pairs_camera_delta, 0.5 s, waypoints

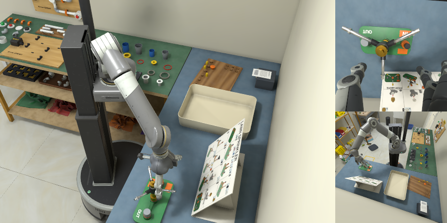R -11 295 1458, 9 72 69, 32 -68 67, 138, tips 0 -80 180, 30 125 157, 0 81 180, -30 125 157. Base. Camera 1413, 0 -70 -71

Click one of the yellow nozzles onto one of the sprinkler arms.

position x=+2 y=-11 z=-3 grip=+5 thumb thumb_x=+0 thumb_y=-3 thumb_z=-4 index index_x=+0 index_y=+0 index_z=+0 middle middle_x=+0 middle_y=-2 middle_z=-2 ring ring_x=+0 ring_y=-1 ring_z=+0 | base forward=+0 left=+0 turn_left=+0.0
